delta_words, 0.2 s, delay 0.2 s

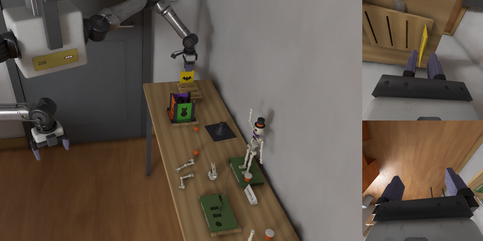R -410 899 930, 0 100 0, 82 0 57, 94. L 113 1034 1827, 0 100 0, -23 0 97, 26. Base. Camera 1166, 4 62 79, 100 -7 0

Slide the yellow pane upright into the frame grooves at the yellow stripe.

L down 40 B500500500
